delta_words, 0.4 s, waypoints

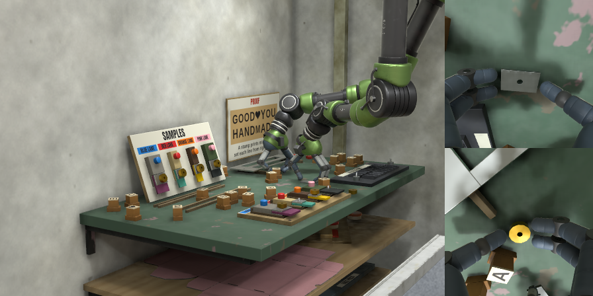R 182 428 2141, 5 100 3, 90 -6 43, 28, tips 0 -23 129, 12 23 131, -12 22 130. L 274 428 2010, 1 100 0, -75 1 66, 50, tips 0 34 131, 12 -33 132, -12 -33 132. Base. Camera 435, 0 16 99, 100 1 0

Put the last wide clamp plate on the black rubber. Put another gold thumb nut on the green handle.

R down 4 close 14t500506500i500491500m500491500 L right 1 down 7 tipaway 0 close 16t500493498i500509498m500509498 B500500500
